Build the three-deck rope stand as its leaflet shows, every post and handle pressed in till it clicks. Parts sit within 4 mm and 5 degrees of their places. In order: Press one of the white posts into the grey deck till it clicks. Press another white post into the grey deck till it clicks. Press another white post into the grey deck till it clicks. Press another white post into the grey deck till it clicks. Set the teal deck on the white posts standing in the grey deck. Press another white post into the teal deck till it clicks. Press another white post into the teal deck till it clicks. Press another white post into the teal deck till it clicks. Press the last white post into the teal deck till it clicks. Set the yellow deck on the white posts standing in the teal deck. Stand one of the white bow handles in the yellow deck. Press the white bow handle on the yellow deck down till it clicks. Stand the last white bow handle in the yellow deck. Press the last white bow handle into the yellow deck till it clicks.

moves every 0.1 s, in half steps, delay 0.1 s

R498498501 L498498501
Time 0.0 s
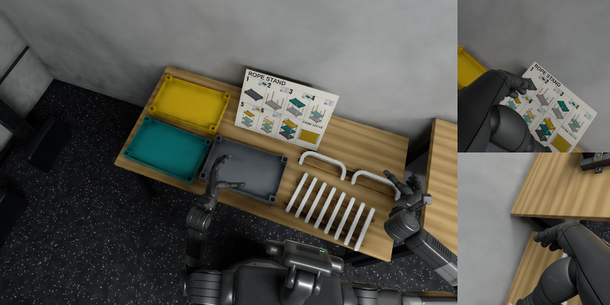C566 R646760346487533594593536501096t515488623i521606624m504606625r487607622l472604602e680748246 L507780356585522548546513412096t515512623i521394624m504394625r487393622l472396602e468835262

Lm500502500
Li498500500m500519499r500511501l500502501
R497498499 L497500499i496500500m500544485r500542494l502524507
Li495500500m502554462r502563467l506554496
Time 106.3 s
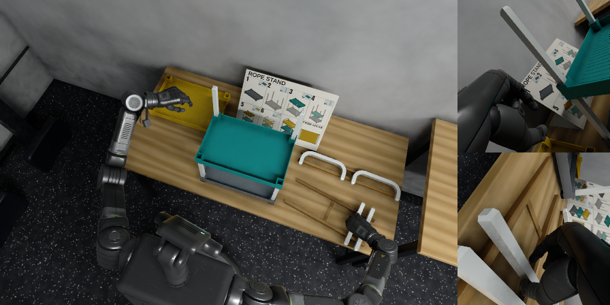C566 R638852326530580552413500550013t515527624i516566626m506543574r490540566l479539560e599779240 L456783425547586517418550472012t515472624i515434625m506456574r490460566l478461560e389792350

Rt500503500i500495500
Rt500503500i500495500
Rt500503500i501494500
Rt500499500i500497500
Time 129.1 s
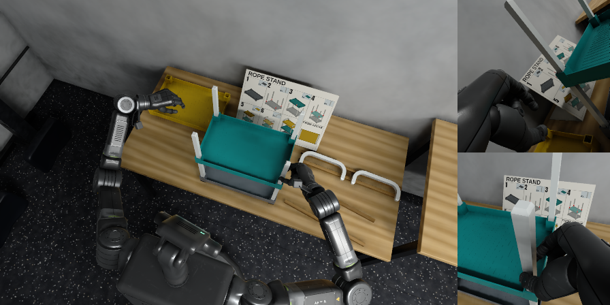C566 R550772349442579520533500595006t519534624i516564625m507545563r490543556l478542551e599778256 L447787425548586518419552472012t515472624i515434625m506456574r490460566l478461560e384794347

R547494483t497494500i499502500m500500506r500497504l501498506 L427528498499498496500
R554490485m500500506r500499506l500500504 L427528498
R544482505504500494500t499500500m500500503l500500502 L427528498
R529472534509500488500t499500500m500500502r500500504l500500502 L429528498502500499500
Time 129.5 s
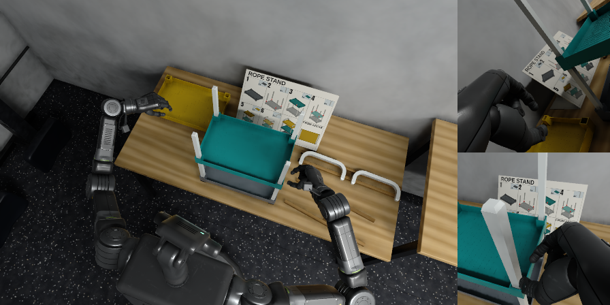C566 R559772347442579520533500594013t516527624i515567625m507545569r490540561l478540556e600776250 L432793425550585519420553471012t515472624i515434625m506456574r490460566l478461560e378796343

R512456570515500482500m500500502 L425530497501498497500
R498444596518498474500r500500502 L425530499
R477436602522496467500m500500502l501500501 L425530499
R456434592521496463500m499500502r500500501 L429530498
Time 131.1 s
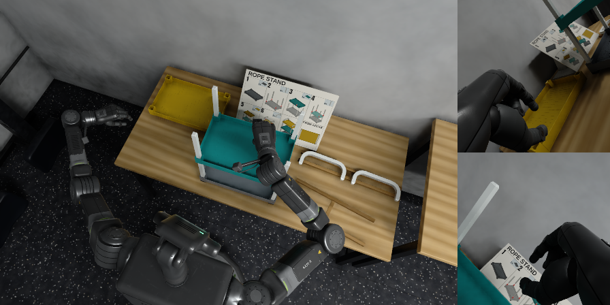C566 R524758387494580560489439579013t515527624i515567625m506544574r490540566l478539559e582776296 L387813424551583522423556469012t515472624i515434625m506456574r490460566l478461560e367791338

hold
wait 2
L503498497
R504498499 L505496496
L505496496
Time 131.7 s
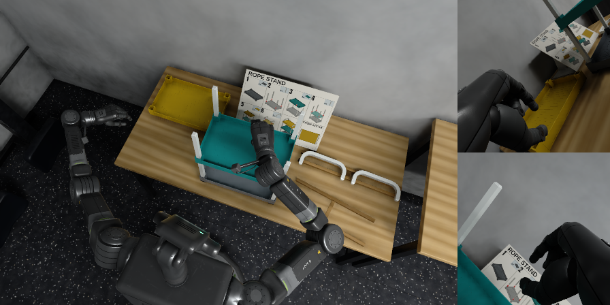C566 R523758387494579561489439578013t515527624i515567625m506544574r490540566l478539559e582776296 L387813424551583521423555469012t515472624i515434625m506456574r490460566l478461560e367791338

R503498497
hold
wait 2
B500501499
B499506495
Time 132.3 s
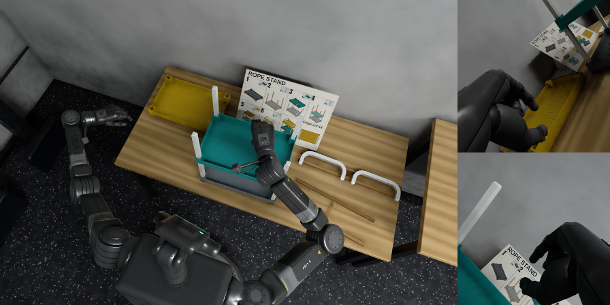C566 R524758387494579561489439578013t515527624i515567625m506544574r490540566l478539559e582776296 L387813424551583521423555469012t515472624i515434625m506456574r490460566l478461560e367792338

B497513489
B495521483
B494529477
B493536472
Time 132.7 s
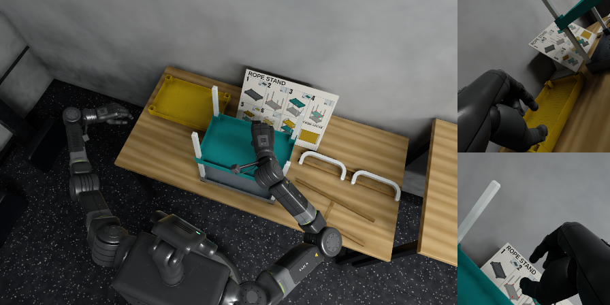C566 R523759386496579561491439579013t515527624i515567625m506544574r490540566l478539559e578776293 L388813427551583520422555471012t515472624i515434625m506456574r490460566l478461560e365792341

B492542467
B492547462
B491552458
B490557455
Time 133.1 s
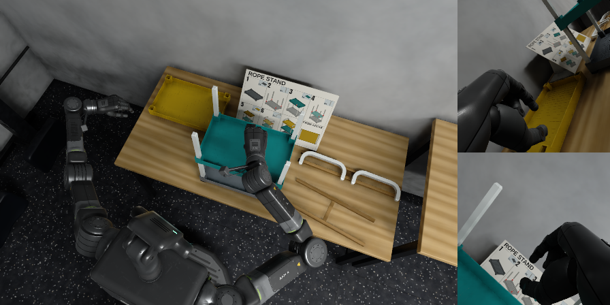C566 R518758382502579561499439579013t515527624i515567625m506544574r490540566l478539559e565776284 L387813436553583515419555479012t515472624i515434625m506456574r490460566l478461560e356792353

B489561452
B489563449
B489566447
B489567446
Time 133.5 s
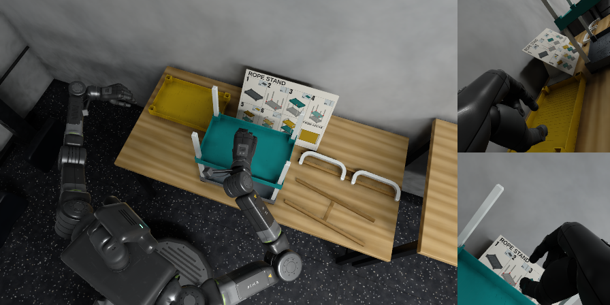C566 R511758377511579560510439578013t515527624i515567625m506544574r490540566l478539559e543776274 L389813449555583507417555491012t515472624i515434625m506456574r490460566l478461560e347792372

B489567447
R501498497 B489566447
B490564448
B490562450
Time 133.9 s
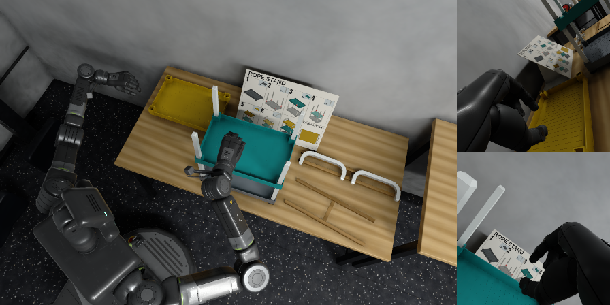C566 R502758374520579558522439576013t515527624i515567625m506544574r490540566l478539559e517777266 L393813464555583498417555504012t515472624i515434625m506456574r490460566l478461560e340791394

L503496497 B490560452
B490555456
B491551459
B491545463
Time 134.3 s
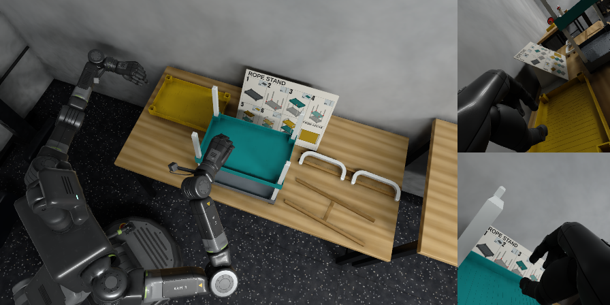C566 R494758372528579554533439572013t515527624i515567625m506544574r490540566l478539559e494777263 L400813477555583490418555516012t515472624i515434625m506456574r490460566l478461560e336792415

B492538469
B494533474
B495526480
B496518485
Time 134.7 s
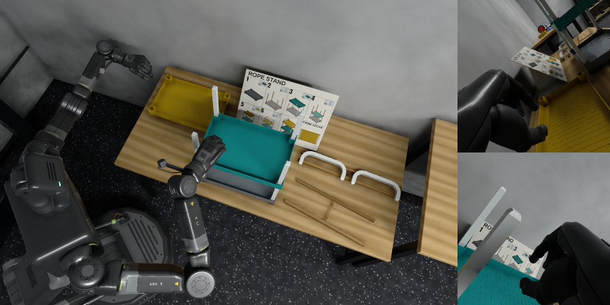C566 R489758370533579551540439568013t515527624i515567625m506544574r490540566l478539559e478777262 L405813484553583485420555524012t515472624i515434625m506456574r490460566l478461560e335792429

R501498496 B498511491
hold
hold
hold
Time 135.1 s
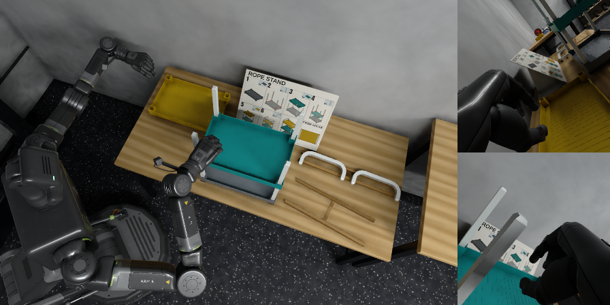C566 R487758370535579550542439567013t515527624i515567625m506544574r490540566l478539559e473777262 L407813487553583483421555526012t515472624i515434625m506456574r490460566l478461560e336792434

hold
hold
hold
hold
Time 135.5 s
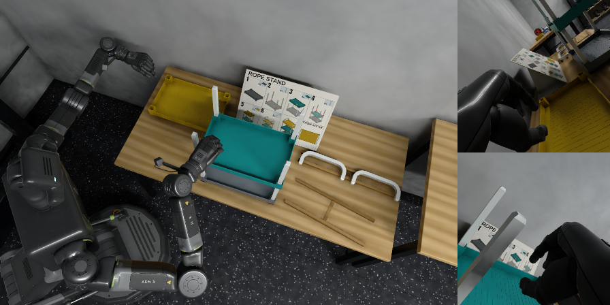C566 R487758370535579550542439567013t515527624i515567625m506544574r490540566l478539559e473776263 L407813487553583483421555526012t515472624i515434625m506456574r490460566l478461560e336792434

hold
R499500498 L499500496
R501514497e499532515 L499512498e508518499
R502534499e500566525 L501532497e515546499
R504552501499500503500e502588531 L503550497499500503500e517566500
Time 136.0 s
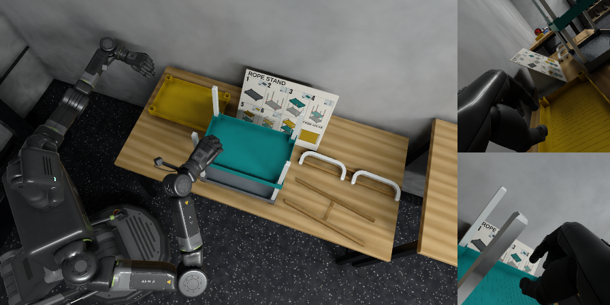C566 R487759370535579550542439567013t515527624i515567625m506544574r490540566l478539559e473778264 L406814487553583484421555526012t515472624i515434625m506456574r490460566l478461560e336793434

R504558501e504590530 L502556499e513570500
R501552497e507584527 L499552498e509570501
R499546496500500500500e509574526 L497544497500500500500e507568502
R497534497e514564527 L497536497e506564504
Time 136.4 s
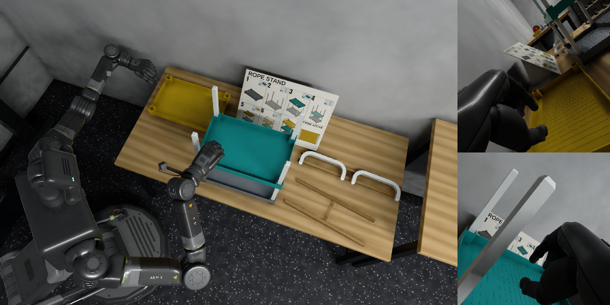C566 R488772371534580550543440568013t515527624i515567625m506544574r490540566l478539559e473797269 L407826487552584483420555526012t515472624i515434625m506456574r490460566l478461560e338807433

R497536497e513564529 L499536496e506564504
R499534496e514564529 L499534498e506564504
R499530496e516562533 L499528498e506564506
R494516496501500497500e518552540 L499514496501500497500e505560509
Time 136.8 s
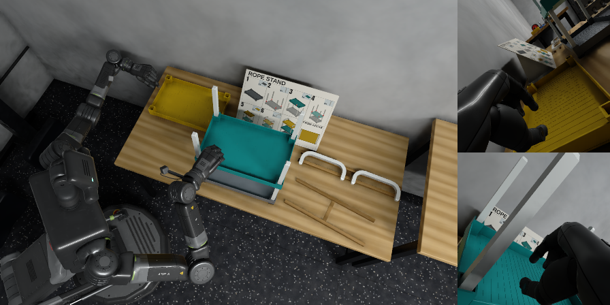C566 R488780371534580550543440568013t515527624i515567625m506544574r490540566l478539559e476810275 L407835487552584483420554526012t515472624i515434625m506456574r490460566l478461560e339821434

R494498494e511532532 L499498496e504536505
R494490496501500497500 L499490496
R496490495
hold
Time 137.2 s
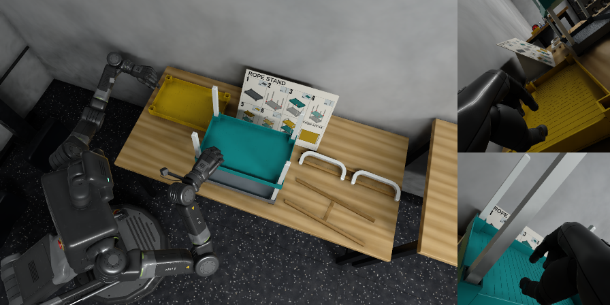C566 R487781370535579550542439567013t515527624i515567625m506544574r490540566l478539559e479817281 L407836487553583484421555526012t515472624i515434625m506456574r490460566l478461560e339829435

hold
hold
R504484501499500503500
R508462504
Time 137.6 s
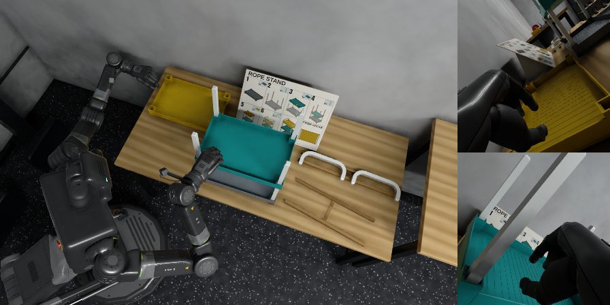C566 R487782370535579550542439567013t515527624i515567625m506544574r490540566l478539559e478817280 L407836487553583483421555526012t515472624i515434625m506456574r490460566l478461560e339829435

R517428511496498506500
R523404517492498507500
R524390521492496507500
R519392525493496505500
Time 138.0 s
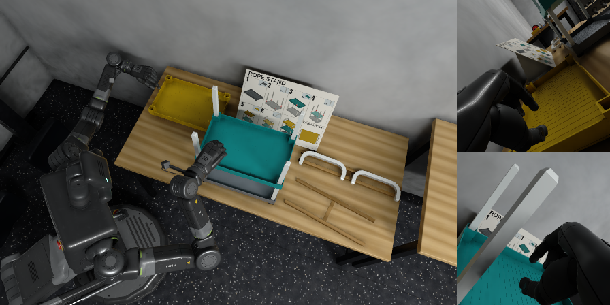C566 R490769373532582548544443570013t515527624i515567625m506544574r490540566l478539559e481805287 L407836487553583483421555526012t515472624i515434625m506456574r490460566l478461560e339829435

R514390529494494502500
R504390537497494497500
R489410546499492492500e485416541
R470436553503490484500e488434521
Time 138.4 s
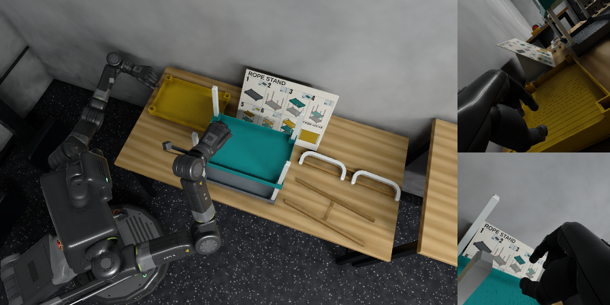C566 R493747379528585545542447574013t515527624i515567625m506544574r490540566l478539559e481784298 L407836487553583483421555526012t515472624i515434625m506456574r490460566l478461560e339829435

R448466563507490476500e492452507
R429490570506494470500e490474519
R415520571501500472500e481490541
R411546567496508478500
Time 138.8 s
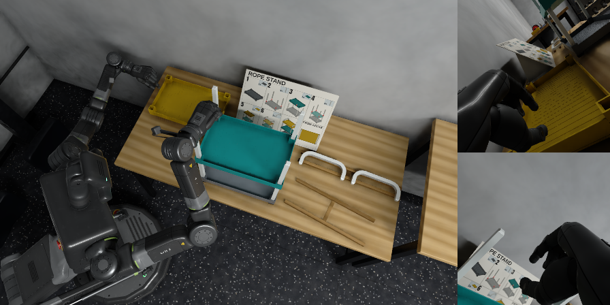C566 R484738393538579548529440575013t515527624i515567625m506544574r490540566l478539559e479772302 L407836487553583483421555526012t515472624i515434625m506456574r490460566l478461560e339829435

R421568560493512487500
R436590552494512496500
R454606550496508501500
R466612548498502505500
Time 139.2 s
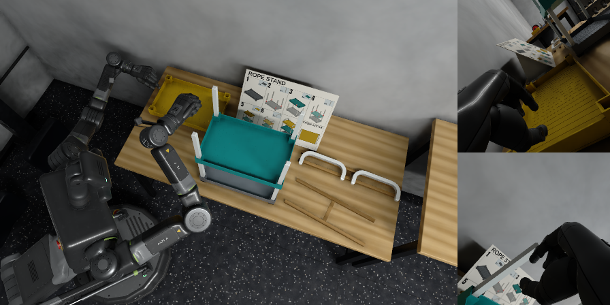C566 R468751406549576542527441576013t515527624i515567625m506544574r490540566l478539559e473775313 L406836487553583483421555526012t515472624i515434625m506456574r490460566l478461560e339829435

R474616547501496508500e488570521
R481616547501494510500e489572512
R485618548502492512500e488576508
R487618547504490511500e492564501
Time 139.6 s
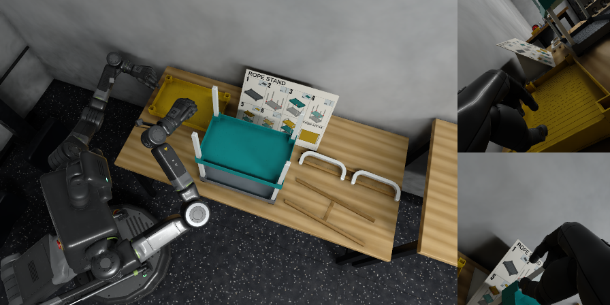C566 R463776417545579542530442576013t515527624i515567625m506544574r490540566l478539559e471789318 L407836487553583483421555526012t515472624i515434625m506456574r490460566l478461560e339829435

R490624548504490511500e494554496
R492626549505488513500e488560496
R491628548505488513500e487552498
R490630548507488513500e487536500
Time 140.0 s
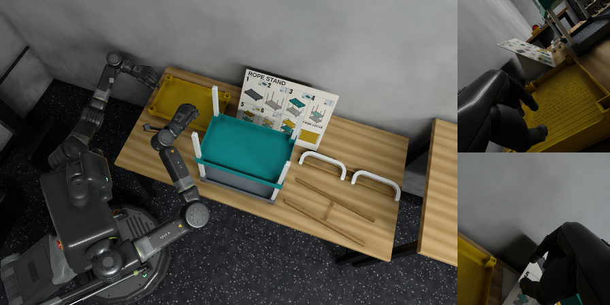C566 R460802428535581547529443577013t515527624i515567625m506544574r490540566l478539559e469801318 L407836487553583483421555526012t515472624i515434625m506456574r490460566l478461560e339829435

R491632548507488513500e490512508
R493630545504488511500e486506515
R496610536503492509500e481518517
R496586525503494508500e476534515
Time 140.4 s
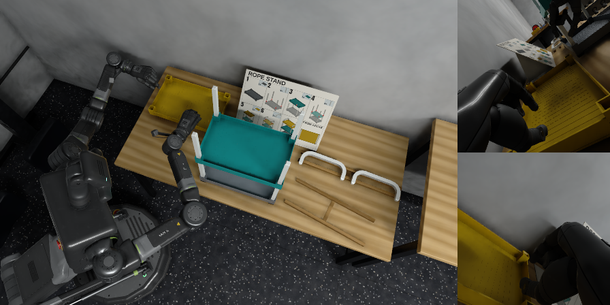C566 R458829438524582552528443578013t515527624i515567625m506544574r490540566l478539559e467806319 L407836487553583483421555526012t515472624i515434625m506456574r490460566l478461560e339829435

R498554511e480530509
R498530505503498501500
hold
R499502498
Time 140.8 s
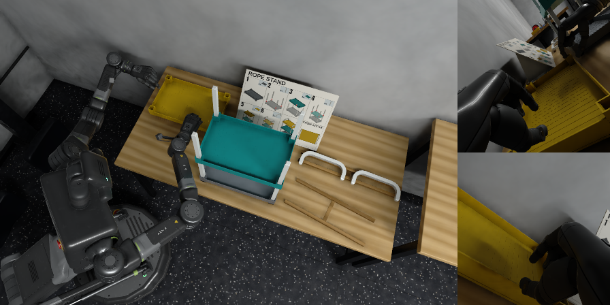C566 R457843442519582554527443578013t515527624i515567625m506544574r490540566l478539559e463812320 L407836487553583483421555526012t515472624i515434625m506456574r490460566l478461560e339829435

hold
hold
L500508500499502498500
R499500496 L501524504
R499512496 L502546506499502496500
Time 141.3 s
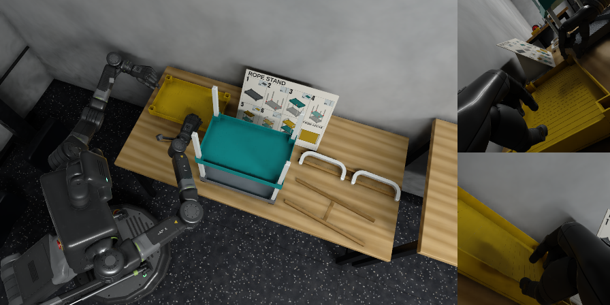C566 R457844442519582554527443577013t515527624i515567625m506544574r490540566l478539559e463812320 L407837487553583483421556526012t515472624i515434625m506456574r490460566l478461560e340829435

R497522497 L502558506499502496500
R497532497 L501558504
R499536498 L500548500
R499530498 L499532498
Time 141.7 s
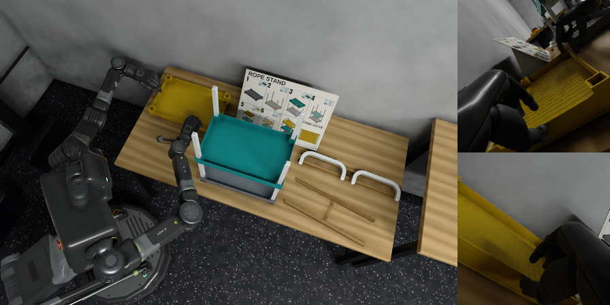C566 R457848442519582554527443577013t515527624i515567625m506544574r490540566l478539559e461816320 L407848489554582481423558526012t515472624i515434625m506456574r490460566l478461560e342829435

R499518498 L499518496
hold
L499500496
hold
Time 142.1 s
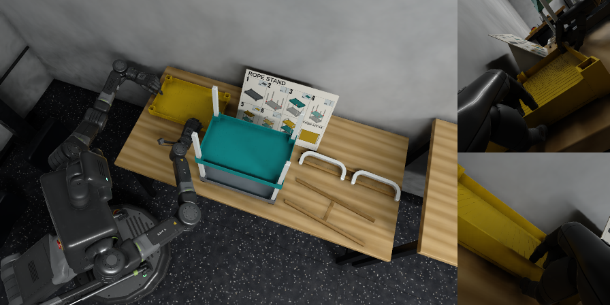C566 R457853442519582554527443577013t515527624i515567625m506544574r490540566l478539559e460819320 L407853489554582481423558526012t515472624i515434625m506456574r490460566l478461560e343830434

Rt500504500i500495500 Lt500495500i500504500
hold
Rt500504500i501495500 L501496497t500495500i500504500
Rt500504500i501495500 Lt500496500i500504500
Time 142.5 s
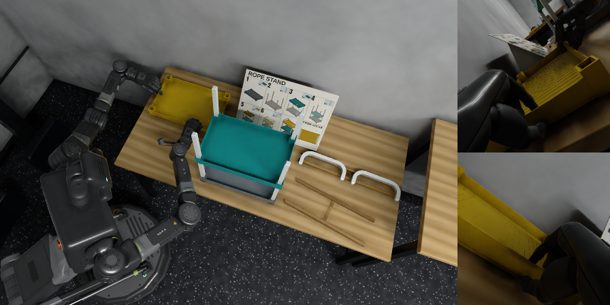C566 R457853442519582554527443577008t515531624i515563625m506544574r490540566l478539559e460819320 L407853489554582481423557527006t515468624i515437625m506456574r490460566l478461560e343830434

Ri500495500 Lt500496500i501504500
Rt499503500i500495500 Lt499500500i501504500
Rt499504500i500495500 Lt500501500i501504501
Rt500499500i501495500 Li500504500
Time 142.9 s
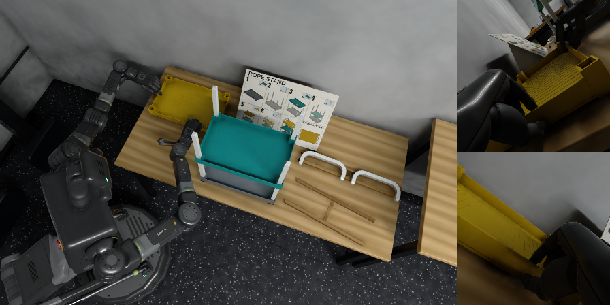C566 R457853442519582554527443577002t515534624i516557626m506544574r490540566l478539559e460819320 L407853489554582481423557527002t515466625i516442625m506456574r490460566l478461560e343830434

R499498498i501495500 Li500506500
Rt501511497i502489496m500499499r500500499l501500499 Lt500496499i500505499
Rt502523492i504479490m500500497r500500497l501500497 Lt501485495i502514494m500500498r500499499l501500498
Rt504532486i506472483 Lt503474490i505524488m500500497r500500497l501500497
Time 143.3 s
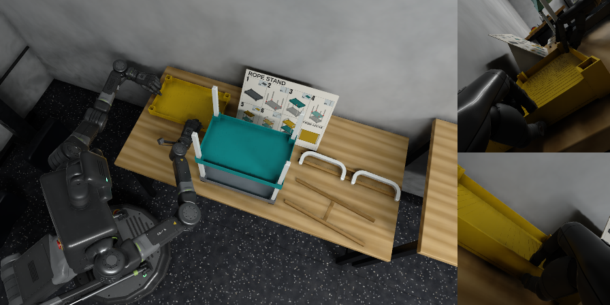C566 R457853442519582554527443577000t515535624i517552625m506544574r490540566l479539559e460819320 L407853489554582481423557527000t515466624i516446626m506456574r490460566l478461560e343830434

Ri506475485m500500497r500500497l501500497 Lt504469486i506527484m500500497
Rm500500497r500500497 Li505525486m500500497r500500497l501500497
R499490498i505476487m500500497r500500497l501501498 L499492496m500500497r500500497
R499484498t504527487m500500497r500500497l500500498 L499484496t503472487m500500497r500500497l500500498
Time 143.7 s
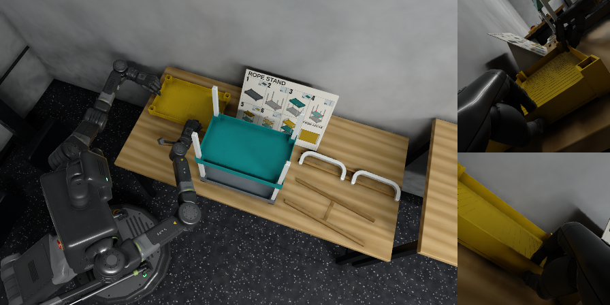C566 R457853442519583553528444578000t515538623i517551624m507544570r490540562l479539555e460819320 L407853489554582482422557527000t515463624i517449624m506456570r490460562l479461556e343830434

R499466498e510478503 L499466496m500500497r500500497l500500498
R499444496m500500497r500501497l500500498 L499444496
R499444496 L499444496t504472487m500500497r500499497l500499498
R499468496m500500497r500501498 L497464497
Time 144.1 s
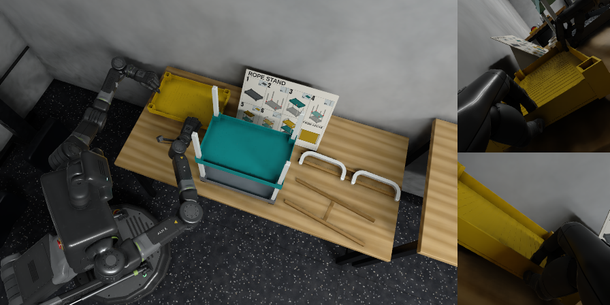C566 R457846442519582554527443578000t515538623i517551624m507544566r490540558l479539553e462814320 L407846489554582482422557527000t515463623i517449624m506456566r491460559l479461554e342830434

R499490498m500500497r500501498l500501499 L499488498499502498500i505524487m500500497l500499498
L499496498m500499498r499499499l500499499
hold
Rm500501499r499502499l500501499
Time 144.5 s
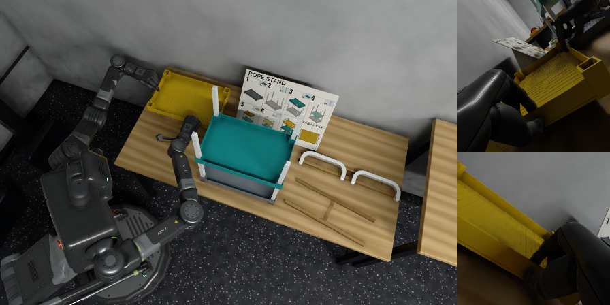C566 R457844442519582553527443578000t515538623i517552624m507544563r490541556l479540551e463813320 L407844489554582481422557527000t515463623i517449624m507455563r490459557l478459552e342828435

Lr500498499l500499499
L499494496499500496500
R499494498
hold
hold
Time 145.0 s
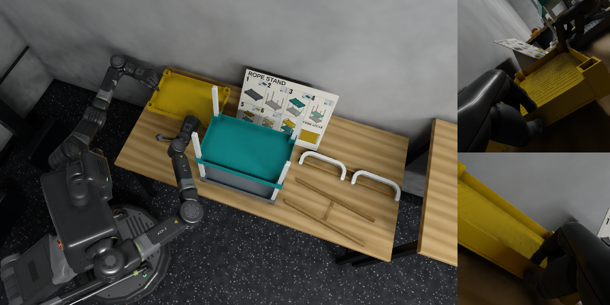C566 R457844442519582553527443578000t515538623i517552624m507545562r490543556l478541551e463812320 L407844489554582481423558527000t515463623i517449624m507455563r490457556l478458551e342829435

hold
R496484495 L498484494
R495468493 L495466491
R489430487e516460498 L488430485
